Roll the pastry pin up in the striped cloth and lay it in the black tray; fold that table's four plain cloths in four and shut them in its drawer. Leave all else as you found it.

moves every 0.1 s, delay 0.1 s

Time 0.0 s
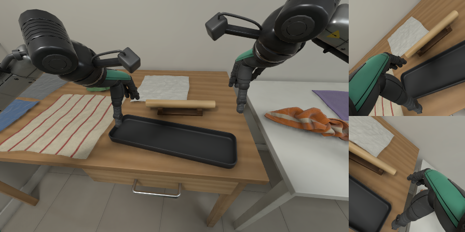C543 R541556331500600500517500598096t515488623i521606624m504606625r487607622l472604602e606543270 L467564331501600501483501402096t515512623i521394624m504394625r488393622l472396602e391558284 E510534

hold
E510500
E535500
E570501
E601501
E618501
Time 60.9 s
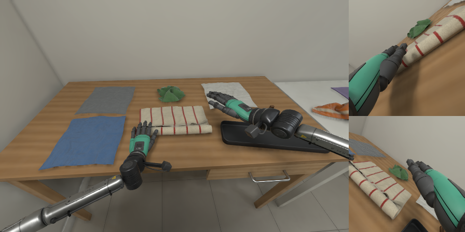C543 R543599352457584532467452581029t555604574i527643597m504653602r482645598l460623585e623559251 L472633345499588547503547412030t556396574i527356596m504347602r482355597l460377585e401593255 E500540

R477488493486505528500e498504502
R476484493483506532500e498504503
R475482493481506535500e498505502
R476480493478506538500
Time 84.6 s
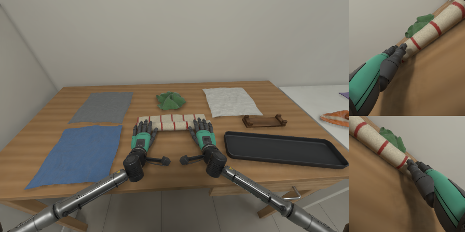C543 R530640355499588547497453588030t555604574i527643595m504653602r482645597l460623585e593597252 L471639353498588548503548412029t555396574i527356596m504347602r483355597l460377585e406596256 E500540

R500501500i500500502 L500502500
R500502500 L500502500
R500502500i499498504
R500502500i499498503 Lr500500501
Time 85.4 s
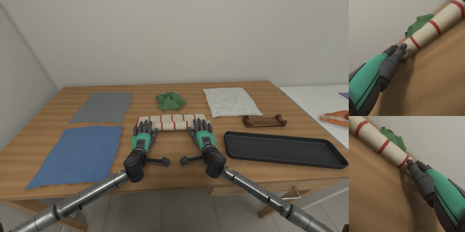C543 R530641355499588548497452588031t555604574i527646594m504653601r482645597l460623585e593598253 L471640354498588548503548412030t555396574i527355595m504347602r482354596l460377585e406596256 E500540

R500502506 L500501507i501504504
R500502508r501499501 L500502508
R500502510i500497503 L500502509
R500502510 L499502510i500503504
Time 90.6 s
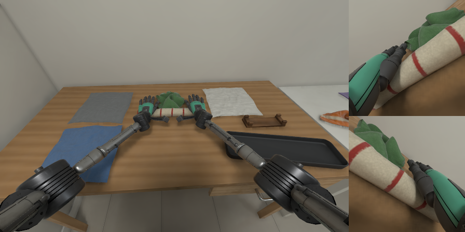C543 R528639406499588547497453588029t554605574i527643597m504653601r483645597l460623585e563586288 L469638405499588547503547412029t555396574i527356597m504347602r483355597l460377585e433587287 E500540

R500502510t502499500 L500501510
R499502508t502499500 L500501509501500501500
R500501507t502499500 L500501507
R499501505t502499500 L499501505t500500501
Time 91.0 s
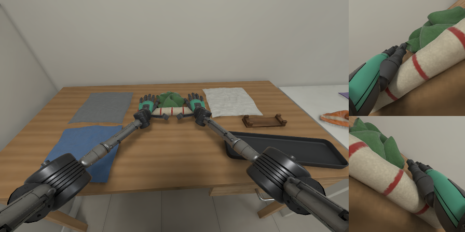C543 R528639410499588547497453588029t555604574i527643597m504653601r483645597l460623585e559582290 L469638408499588547503547412029t555396574i527356597m504347602r483355597l460377585e437585289 E500540

R500501504 L499501504
Rt501500500
L500501501
hold
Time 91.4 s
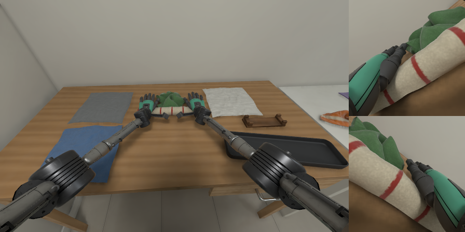C543 R528639411499588547497453588030t557603574i527643597m504653601r483645597l460623585e557581291 L469639409498588547503547412029t556396574i527356597m504347602r483355597l460377585e438585290 E500540

R500501500t499500500
hold
Rt499500500
hold
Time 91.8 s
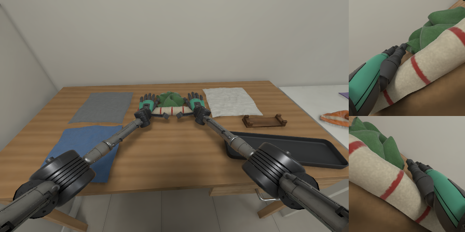C543 R528639411499588547497453588030t555604574i527643597m504653601r483645597l460623585e557581291 L469639409498588548503548412029t555396575i527356597m504347602r483355597l460377585e438585290 E500540

hold
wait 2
R500496500 L499496500
R500491499 L499491499
R500484498 L500484498
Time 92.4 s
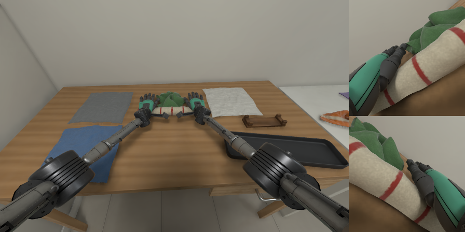C543 R528637411499588547497453588030t556604574i527643597m504653601r483645597l460623585e559582291 L469637409498588548503548412029t555396575i527356597m504347602r483355597l460377585e437585289 E500540

R499478496500500500500 L499479496
R497474493498500500500 L496475491498500500500
R495473490496500500500 L491474485495500500500
R493474486494500500500 L486475478493500500500
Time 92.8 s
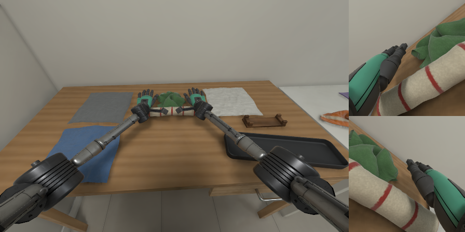C543 R527628408499590544497456590030t556604574i527643597m504653601r483645597l460623585e566583289 L467627405498589545503545411029t555396575i527356597m504347602r483355597l460377585e428585287 E500540

R490475483492500500500 L482476474492500499500
R489476481491500500500 L480476472491500499500e464491489
R489475481491500500500 L480476471490500499500e466488490
R489475482491500500500 L480476471490500500500e469488490
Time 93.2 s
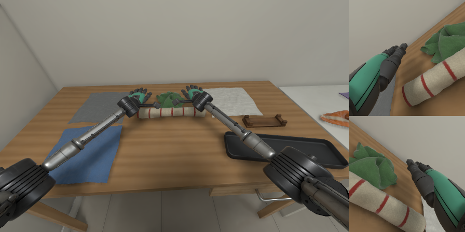C543 R523618400499594534497466594030t556604574i527643597m504653601r483645597l460623585e571582289 L459617394499594534503534406029t555396575i527356597m504347602r483355597l460377585e413582283 E500540

R489477484491500500500 L480478470490500500500e471489489
R487482488491500500500 L480481469491500499500
R485487493492500500500 L479484467491501499500
R484489496492500500500e489487511 L479486466491502500500
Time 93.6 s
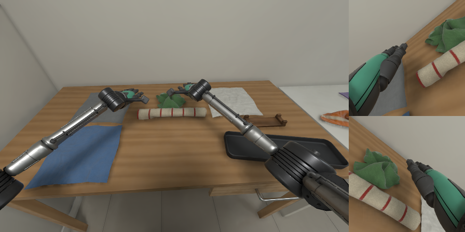C543 R517610394499598522497478598030t556604574i527643597m504653601r483645597l460623585e569579291 L451609380499597522503522403029t555396575i527356597m504347602r483355597l460377585e401578277 E500540

R485490496492500499500 L478487466491502500500
R486490496492500499500 L479487467492501500500
R485491496493500500500 L479487467492501500500
R486491497493500500500 L480487468492501499500
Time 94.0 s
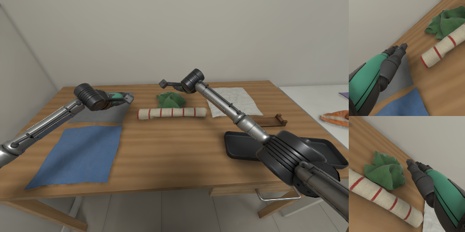C543 R511606392500599511497489599030t556604574i527643597m504653601r483645597l460623585e564573296 L442604366499599511500511401029t555396575i527356597m504347602r483355597l460377585e390572269 E500540

R487493497494500500500 L481489471492501499500
R489493497495500500500 L484491476494501500500
R491495497495500500500 L487492480495500500500
R493495498 L491494485496500500500
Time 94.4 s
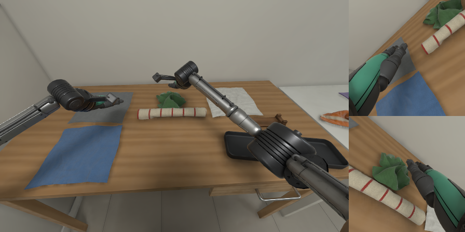C543 R506604391500600502497498600030t556604574i527643597m504653601r483645597l460623585e558570298 L436600355500600503499503400029t555396575i527356597m504347602r483355597l460377585e383566262 E500540

R496497499498500500500 L494495490497500500500
R498498500 L497497494
hold
hold
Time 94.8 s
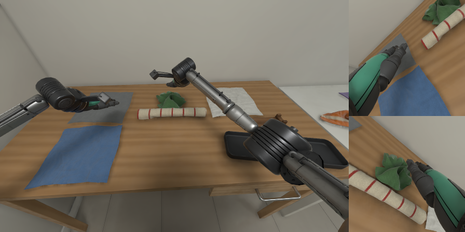C543 R505603391500600500497500600030t556604574i527643597m504653601r483645597l460623585e557569299 L434599352500600500499500400029t555396575i527356597m504347602r483355597l460377585e382564260 E500540

hold
Rt503498501i499498501m500500501
Rt518481512i498491510m500494507r500498503l500500501
Rt521453530i496481517m500482515r501489511l502497504
Rt499425544i496473521m500467520r503483515l505494507
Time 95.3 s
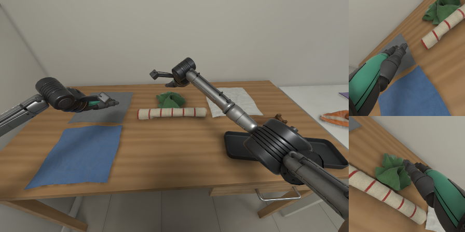C543 R505603391500600500497500600040t573585586i525635607m504646609r483642601l460623586e557569299 L434599352499600500499500400029t555396575i527356597m504347602r483355597l460377585e382564260 E500540

Rt456411539i496473517m500466516r504471519l509488512
Rt442430521i498483509m500476509r503474514l509487512
Rt459458503m500485502r502481508
Rt484481496
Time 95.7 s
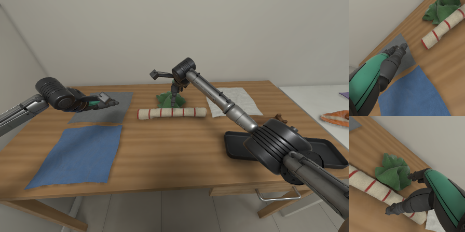C543 R505603391500600500497500600096t524495625i521606624m504610626r487610621l470608600e557569299 L434599352499600500499500400029t555396575i527356597m504347602r483355597l460377585e382564260 E500540

Rt491493498m500496500l502496503
Rl502497502
Rl501498501
Rt499500500 Lt512510505i499506506m500503503r500501501
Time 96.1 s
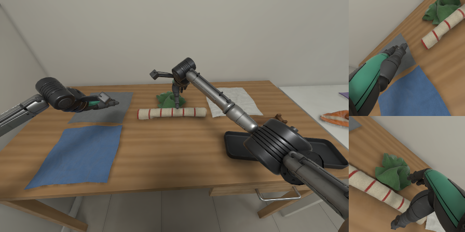C543 R505603391500600500497500600096t515488623i521606624m504606625r488607622l472604602e557569299 L434599352499600500499500400029t555396575i527356597m504347602r483355597l460377585e382564260 E500540

Lt523536522i497513513m500514512r501507507l501501502
Rl500499501 Lt512565539i495527521m500525518r503517515l504505507
Lt475586544i496527519m500536518r504522517l508511513
Rl500500501 Lt445581528m500532511r503523514l509513513
